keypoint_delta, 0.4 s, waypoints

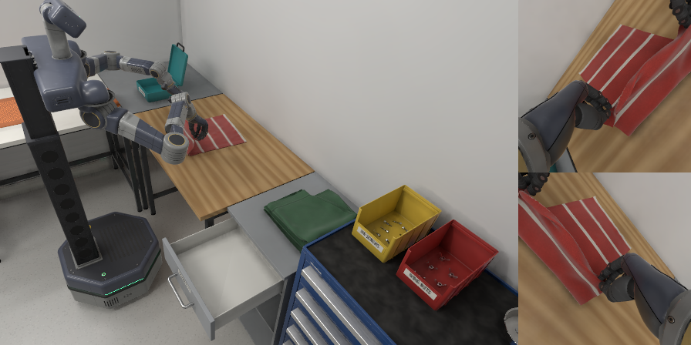R -234 956 1415, -11 99 -11, 66 16 73, 0, tips 16 47 121, 24 59 126, 4 56 125, -12 51 122, -28 53 109. L -355 952 1637, -16 99 -4, -96 -16 -24, 0, tips 17 -47 122, 23 -59 127, 4 -54 125, -12 -49 122, -28 -51 109. Base. Camera 1857, 5 63 77, 100 -8 0

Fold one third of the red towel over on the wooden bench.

R527525517494498494495500493t504529481i495476489m501489494l500500500 L533528519493497497492499498t504469481i496526488m501511494l500500500 B500500500
